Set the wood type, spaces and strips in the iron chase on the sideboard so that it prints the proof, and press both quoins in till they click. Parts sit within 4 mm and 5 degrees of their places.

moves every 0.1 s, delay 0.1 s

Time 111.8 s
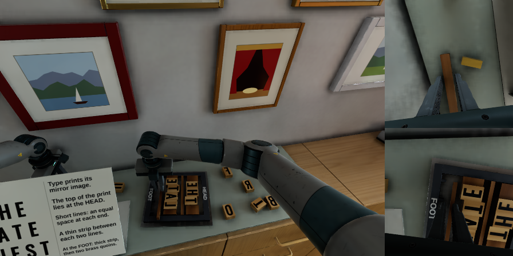C538 R466668356500600506600500503013e552600334 L365675364499600510510510401030e358573274

R493503488 L502498490495500500500
R496506492 L503495489493500500500
R499511496 L503494489493500500500
R501515498 L503495491494500500500
R501516498 L502496493496500500500
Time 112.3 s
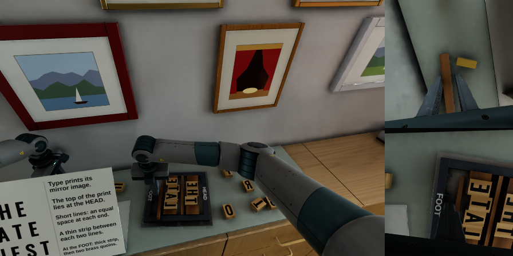C538 R464670353500600506600500503000e550601333 L365674362500600503510503401030e358572276

R503515498
R509511498
R518506499 L500499498499500500500
R527503499 L501499498
R534501500
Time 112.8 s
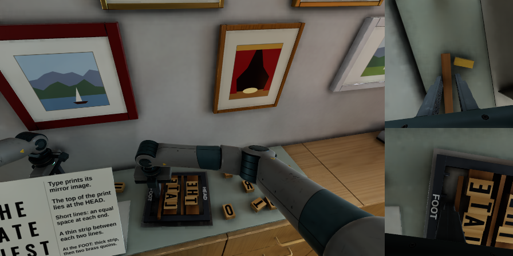C538 R468674354500600506600500503000e554604332 L365673361500600500510500401030e359572277

R535501499
R534500500
R527500499
R520500499
hold
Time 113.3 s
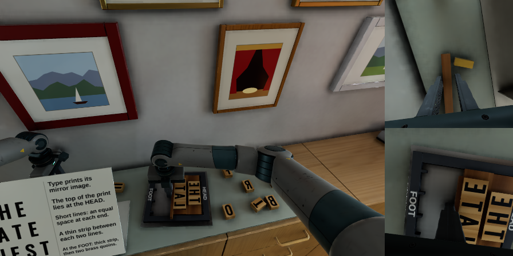C538 R479674354499600506600500503000e565604332 L365673361500600500510500401030e359572277

R507501499
R504501499500500499500
hold
hold
hold
hold
